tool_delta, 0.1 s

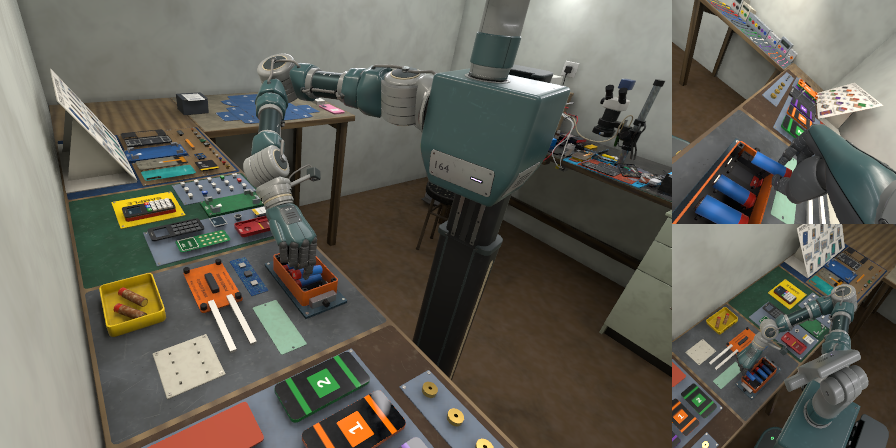R -28 508 643, 8 99 -14, 55 -16 -82, 5, tips 15 33 125, 16 61 126, 7 45 63, -10 43 56, -22 42 51. Base. Camera 591, 4 52 85, 100 -8 0

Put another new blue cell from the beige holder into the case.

R516494512499500500495t501511497i502489497m500500500r500500500l500500500 B500500500
